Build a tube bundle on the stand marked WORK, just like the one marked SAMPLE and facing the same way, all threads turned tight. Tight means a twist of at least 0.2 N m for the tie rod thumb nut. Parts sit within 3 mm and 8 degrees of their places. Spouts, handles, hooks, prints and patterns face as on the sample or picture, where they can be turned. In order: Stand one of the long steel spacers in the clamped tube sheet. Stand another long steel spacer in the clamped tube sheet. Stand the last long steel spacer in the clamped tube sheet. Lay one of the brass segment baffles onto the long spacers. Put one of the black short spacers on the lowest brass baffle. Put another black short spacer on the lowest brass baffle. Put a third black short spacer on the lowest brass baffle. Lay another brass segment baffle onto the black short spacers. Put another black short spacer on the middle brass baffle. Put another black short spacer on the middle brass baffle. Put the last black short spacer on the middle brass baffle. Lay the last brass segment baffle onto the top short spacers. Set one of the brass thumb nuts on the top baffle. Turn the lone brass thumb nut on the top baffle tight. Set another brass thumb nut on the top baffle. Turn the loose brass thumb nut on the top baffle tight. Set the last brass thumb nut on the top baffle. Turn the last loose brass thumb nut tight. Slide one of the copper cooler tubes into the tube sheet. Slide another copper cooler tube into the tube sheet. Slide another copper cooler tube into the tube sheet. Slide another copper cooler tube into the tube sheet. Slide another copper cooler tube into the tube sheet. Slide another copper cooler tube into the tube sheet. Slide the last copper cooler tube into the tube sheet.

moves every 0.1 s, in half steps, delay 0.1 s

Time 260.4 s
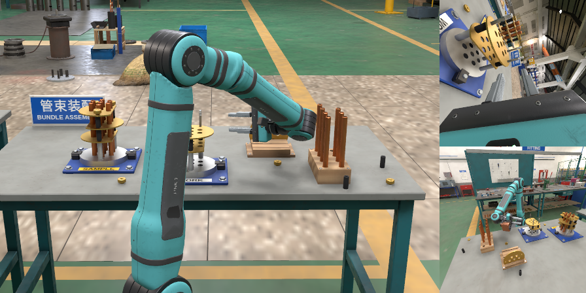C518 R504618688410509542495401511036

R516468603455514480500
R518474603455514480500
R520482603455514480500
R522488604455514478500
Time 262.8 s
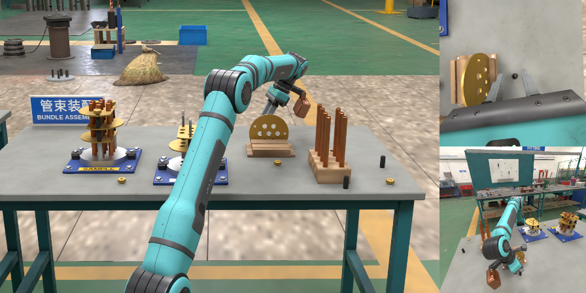C518 R537642770453588492482500598036

hold
hold
R500496498
R500504498
R500520498
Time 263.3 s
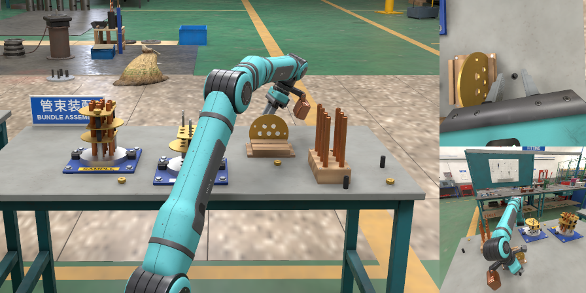C518 R537643770453588492482500598036

R498538498
R498552498
R499550496
R499540496
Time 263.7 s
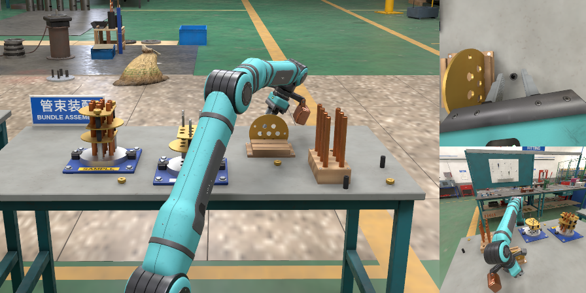C518 R537648770453588492482500598036

R498524498
R498510498
hold
hold
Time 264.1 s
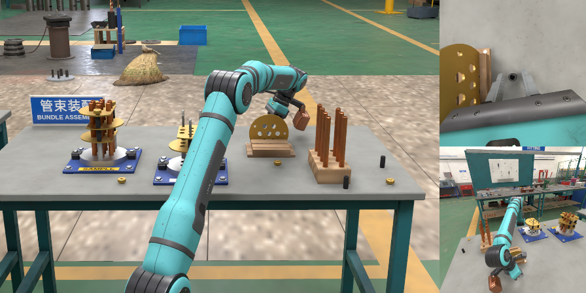C518 R537654770453588491482500598036

R500496498500500498464
hold
hold
R498496498500500500500
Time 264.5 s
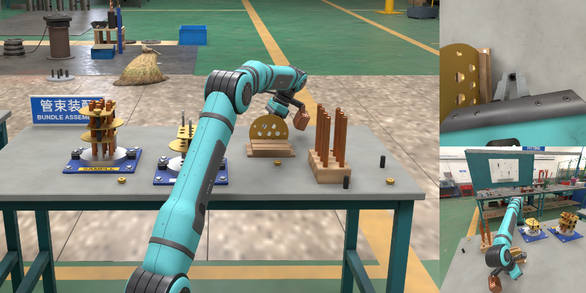C518 R537654770454588491482500598015

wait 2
R498478498
R493456493
R477426482
R457406466
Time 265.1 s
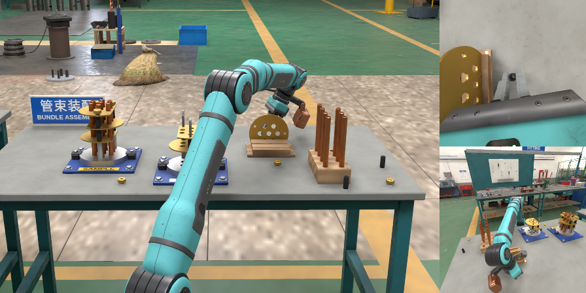C518 R537652770454588491482500598015

R438396450
R424396439
R415402430
R410408423
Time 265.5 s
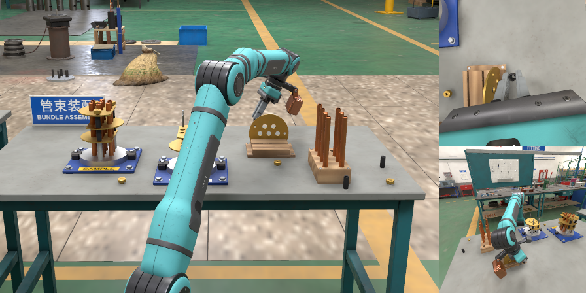C518 R527635762454588492482500598015

R410416414
R411420410
R411426407
R410430402
